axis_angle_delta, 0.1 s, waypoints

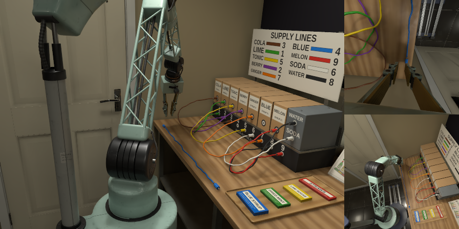R 742 -370 114, 34 -5 -94, 10 99 -2, 25. Base. Camera -791 156 638, 89 -32 -32, -33 -94 2

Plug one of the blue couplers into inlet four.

position: 1.7 2.2 -4.1; rotation: 0.18 -0.03 0.98 5.5
base: 0.0 0.0 0.0
